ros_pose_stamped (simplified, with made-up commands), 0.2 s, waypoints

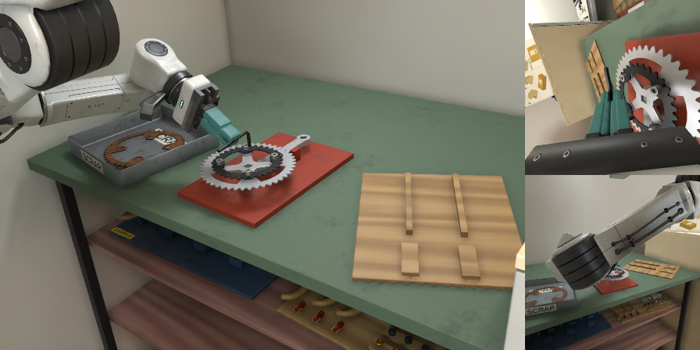R 639 163 118, 18 -85 -49, -17 47 -87, 5. Base. Camera 131 -680 575, 49 72 -48, 80 -60 -9
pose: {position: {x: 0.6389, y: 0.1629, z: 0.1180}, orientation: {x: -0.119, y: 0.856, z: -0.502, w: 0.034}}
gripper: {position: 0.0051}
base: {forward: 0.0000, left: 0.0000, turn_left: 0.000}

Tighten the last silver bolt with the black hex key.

pose: {position: {x: 0.6322, y: 0.1427, z: 0.1187}, orientation: {x: -0.190, y: 0.843, z: -0.497, w: 0.076}}
gripper: {position: 0.0000}
base: {forward: 0.0001, left: 0.0000, turn_left: 0.000}
